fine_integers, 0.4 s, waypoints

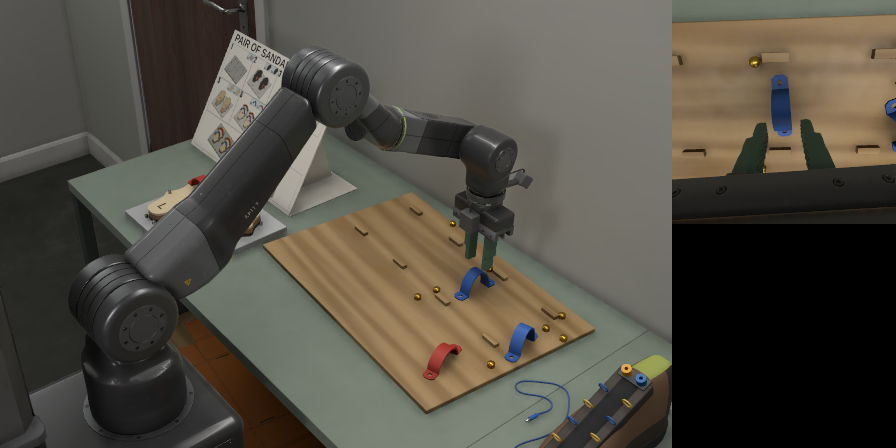R 738 -48 89, 0 1 -100, -4 -100 0, 34. Base. Camera -298 -968 1071, 50 66 -55, 79 -61 -1
73808,-4763,8891,-31361,583,35,3367,0,0,0

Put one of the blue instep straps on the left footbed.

73835,-4461,6114,-31387,580,-10,3367,-6,17,0
